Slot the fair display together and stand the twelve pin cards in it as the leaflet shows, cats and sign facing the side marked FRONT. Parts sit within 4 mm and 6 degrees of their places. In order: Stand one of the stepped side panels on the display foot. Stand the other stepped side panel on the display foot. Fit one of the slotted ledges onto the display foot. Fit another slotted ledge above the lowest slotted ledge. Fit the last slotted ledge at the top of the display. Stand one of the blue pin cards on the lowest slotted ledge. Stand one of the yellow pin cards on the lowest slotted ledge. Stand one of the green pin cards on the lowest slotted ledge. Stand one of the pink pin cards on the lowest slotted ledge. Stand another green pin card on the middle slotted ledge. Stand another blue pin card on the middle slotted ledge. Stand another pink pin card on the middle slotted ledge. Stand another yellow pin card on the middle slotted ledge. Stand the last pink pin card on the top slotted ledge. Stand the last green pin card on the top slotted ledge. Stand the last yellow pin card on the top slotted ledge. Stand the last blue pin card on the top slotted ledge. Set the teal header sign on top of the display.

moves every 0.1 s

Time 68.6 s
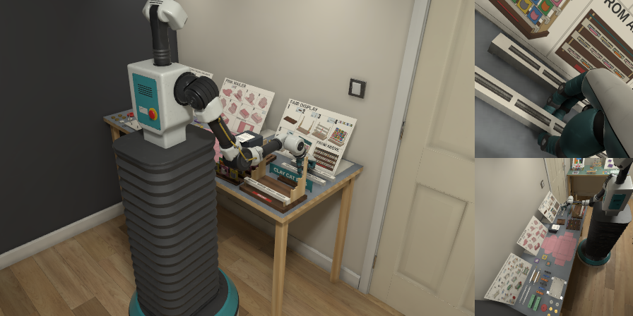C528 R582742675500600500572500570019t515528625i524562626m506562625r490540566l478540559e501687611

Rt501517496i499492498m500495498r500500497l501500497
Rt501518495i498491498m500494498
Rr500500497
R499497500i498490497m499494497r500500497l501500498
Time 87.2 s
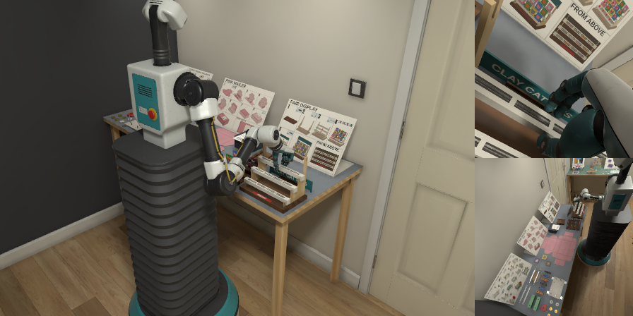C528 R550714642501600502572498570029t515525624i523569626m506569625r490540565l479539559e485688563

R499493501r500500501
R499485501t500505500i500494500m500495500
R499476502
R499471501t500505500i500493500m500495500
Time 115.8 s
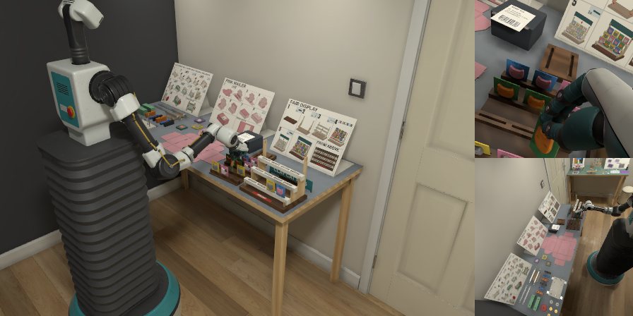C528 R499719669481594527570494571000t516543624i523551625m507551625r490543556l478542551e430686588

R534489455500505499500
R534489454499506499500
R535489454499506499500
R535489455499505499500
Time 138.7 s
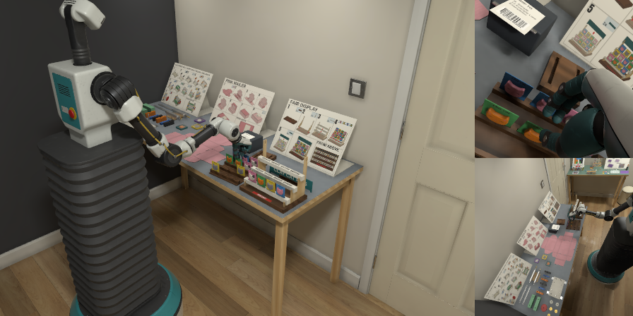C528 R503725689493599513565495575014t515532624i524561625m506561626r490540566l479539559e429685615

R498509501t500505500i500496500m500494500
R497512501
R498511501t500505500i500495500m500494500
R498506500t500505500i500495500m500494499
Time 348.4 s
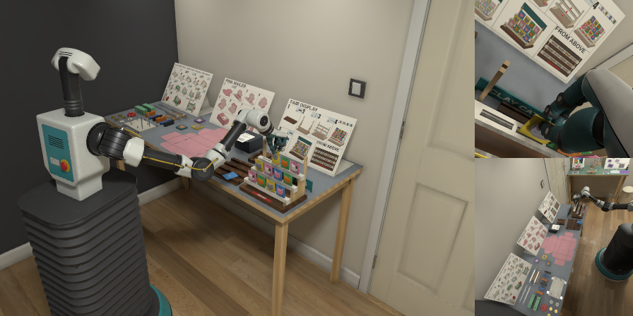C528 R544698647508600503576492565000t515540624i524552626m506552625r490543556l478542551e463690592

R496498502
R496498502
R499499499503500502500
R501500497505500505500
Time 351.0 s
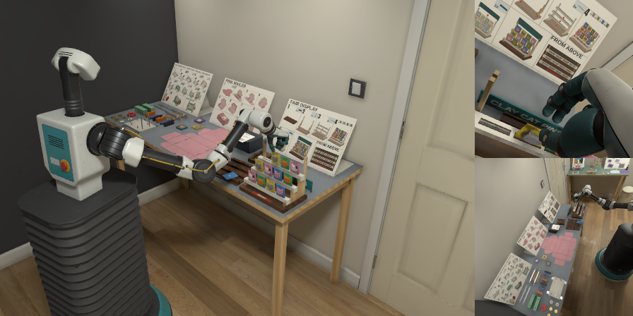C528 R544693647506598516576485563014t515532625i524561625m506561625r490541565l479539559e465689584

R458499502509501487500r500499501
R448515504510500488500r500499501
R445522506510500487500
R449527505511500486500
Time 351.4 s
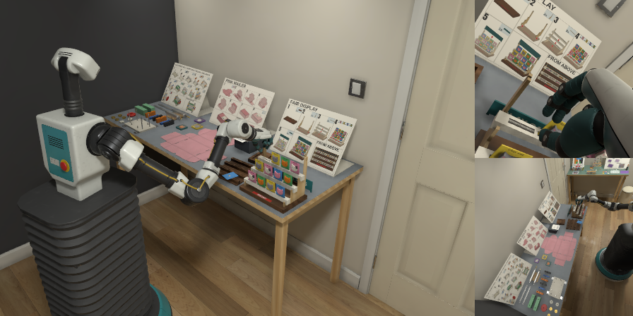C528 R528696648524593528572464559014t515532625i524561625m506561625r490540566l479539559e458702565

R453530505512501485500
R457532503512501484500
R458534503513501483500
R462532503512501484500
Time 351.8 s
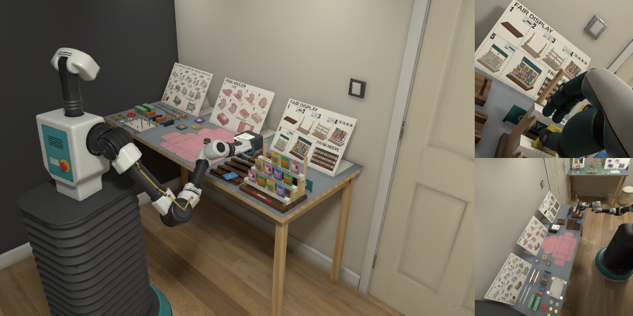C528 R512707650543580541563440550014t515532625i524561625m506561625r490540566l479539559e441717554

R465530503511500486500
R469527502509501487500
R473524502508501489500
R477520502507500490500
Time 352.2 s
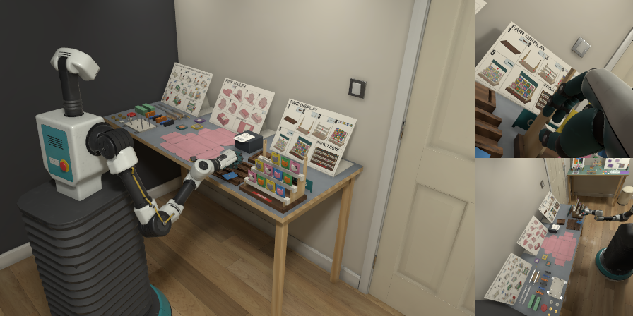C528 R500717651557565550552424540014t515532625i524561625m506561625r490540566l479539559e422727551

R480517503506500491500
R481517502505500492500
R480517503506500492500
R480517502506500492500
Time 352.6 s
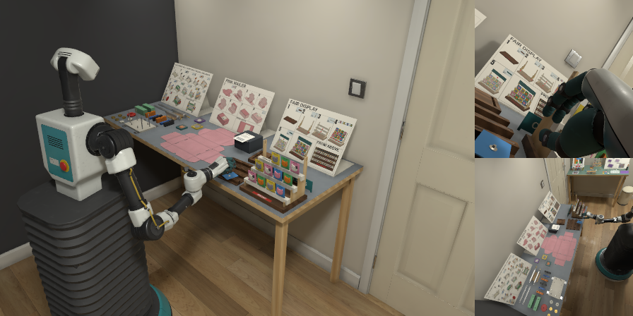C528 R493724652564555554543416534014t515532625i524561625m506561625r490540566l479539559e417728547

R480517502507500492500
R480517502507500491500
R477520503508500489500
R475524504509500488500
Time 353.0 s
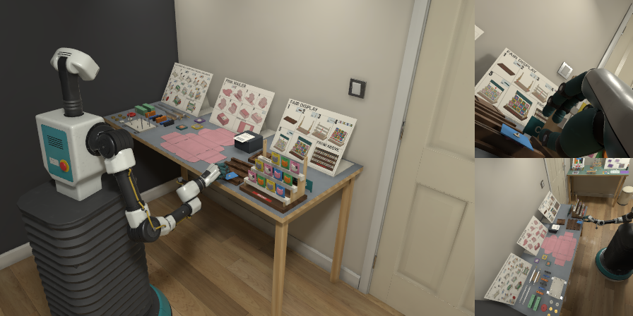C528 R485731653571541557532409526014t515532625i524561625m506561625r490540566l479539559e414728546

R482521507507499490500
R494514510504499494500
R502505508
R503501504
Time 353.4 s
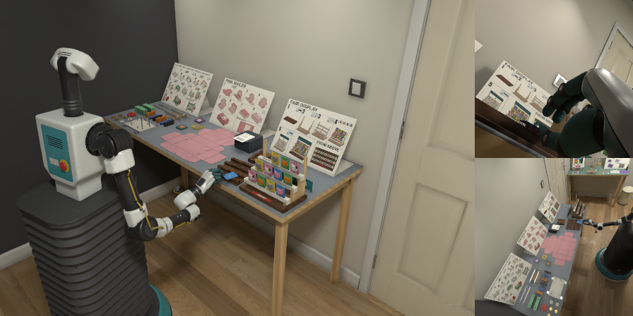C528 R482738656574531560523405520014t515532625i524561625m506561625r490540566l479539559e411730550

hold
hold
hold
R501500502
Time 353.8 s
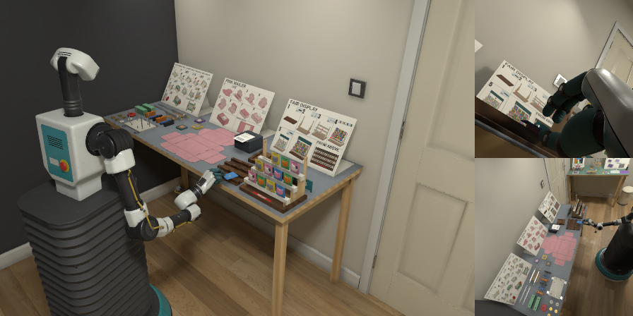C528 R482738656574531560523405520014t515532625i524561625m506561625r490540566l479539559e412730551

R504501504
R506502506501500499500
R507501506
R506501505
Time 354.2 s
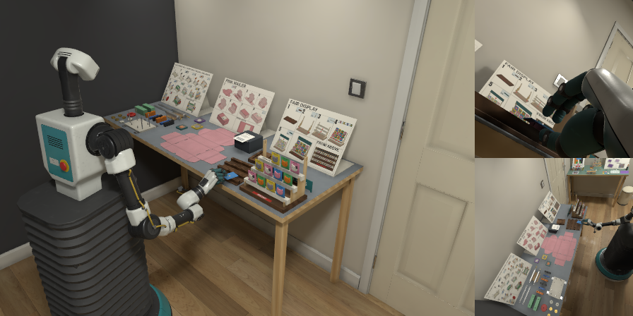C528 R485739658574530560522404519014t515532625i524561625m506561625r490540566l479539559e413730553

R505501505
R505501505
R504501505
R502500503
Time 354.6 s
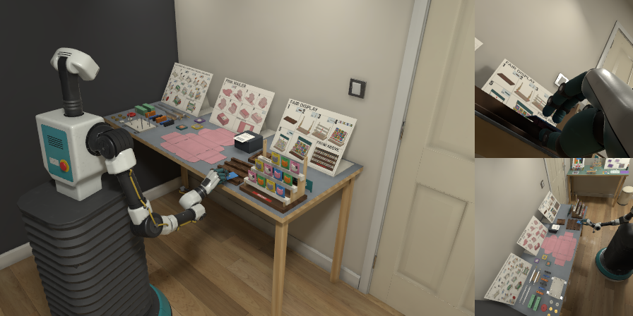C528 R487740660574530560522404519014t515532625i524561625m506561625r490540566l479539559e415730555

hold
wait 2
Rt500506500i500495500m500495500
hold
Rt500506500i500494500m500495500
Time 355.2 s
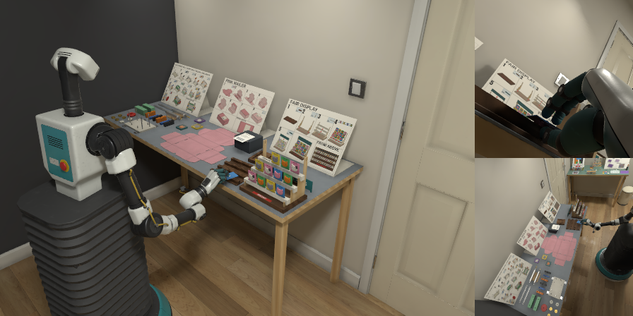C528 R487740660574530560523405519006t515537625i524558626m506558626r490540566l479539559e415730556

Rt500505500i500494500m500494500
Rt500505500i500494500m500495500
Rt500503499i500498499m500499499
Rt500508497i499498498m500498498r500500499l500500499
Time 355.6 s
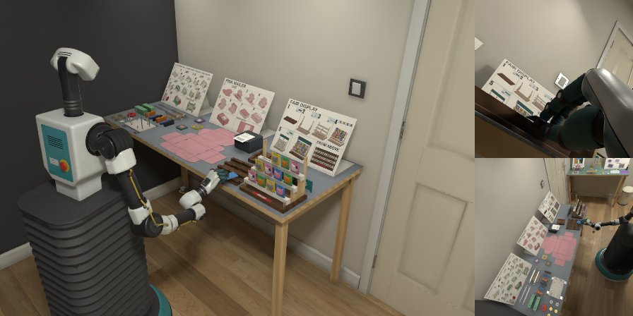C528 R487740660574530560522404519000t515539625i524554626m506554626r490540566l479539559e415730556

Rt501512495i498496497m500496497r500500497l500500497
Rt501510496
Ri499494498m499495497r500500497l501500497
Rt501509497r500500497l501501498
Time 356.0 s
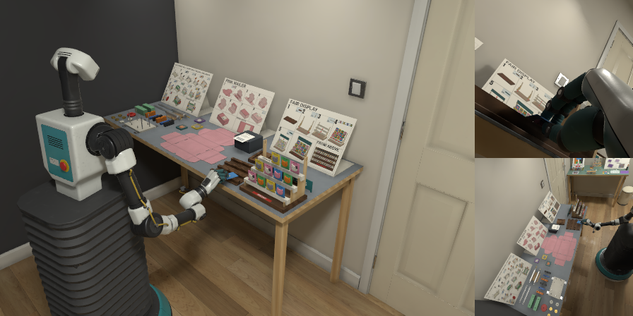C528 R487740660574530560522404519000t515541624i523554625m506554625r490540563l479539556e415730556

Rr500500497l501501498
Rm500495498r500500497l500500498
hold
Rr500501497l500500498
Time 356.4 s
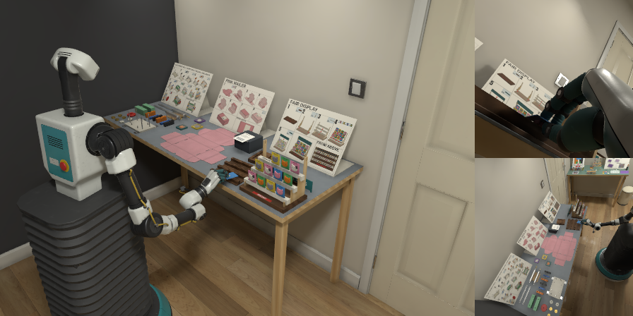C528 R487740660574530560522404519000t515541624i524554625m506554625r490540559l479540554e415730556

hold
R500497500
R500495500r499501499l500501499
R499493500
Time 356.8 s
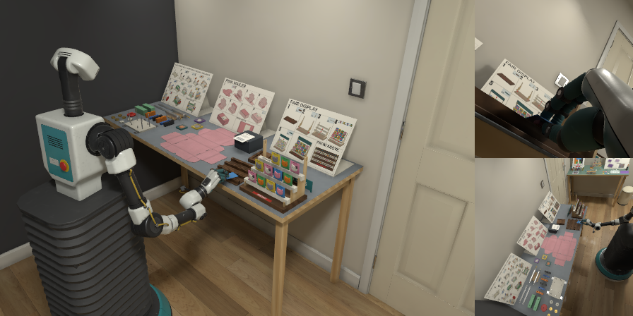C528 R487739660574530561523404519000t515541624i524554625m506554625r490541557l479540552e415730556

R499492500
R499490501r500501499l500501499
R500488502
R501488502
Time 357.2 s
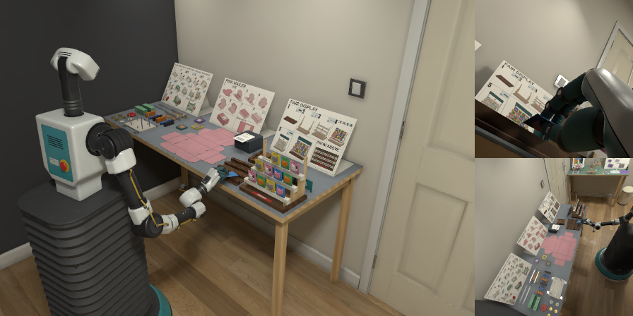C528 R487736660574530560523405519000t515541624i524554625m506554625r490542556l478542551e415730555

R501488503
R502489503
R501490503
R501493502
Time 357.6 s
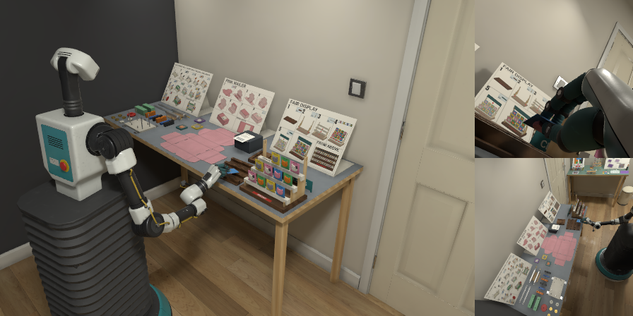C528 R488733661574530560523405519000t515541624i524554625m506554625r490542556l478542551e416730556

hold
hold
hold
R500493499498500502500
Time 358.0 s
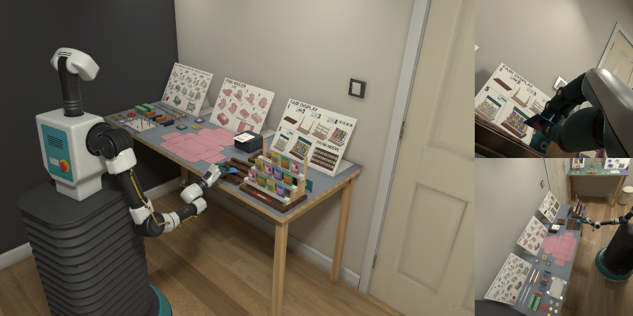C528 R488732661574530560523405519000t515541624i524554625m506554625r490542556l478542551e417730556

R500486499495500505500
R503479500493500508500
R505476500492500509500
R507476500492500509500
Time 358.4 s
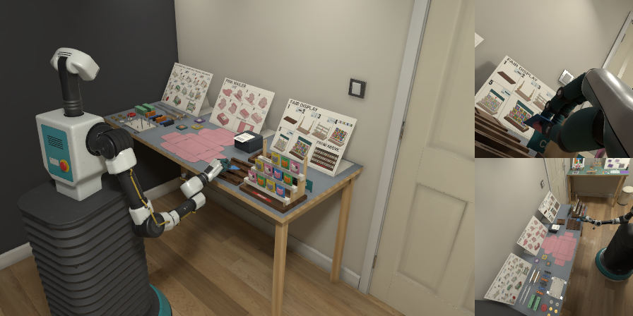C528 R490726661571541558531409527000t515541624i524554625m506554625r490542556l478542551e417730554

R508480500492500508500
R509483500493500507500
R509485499494500507500
R510485499494500507500
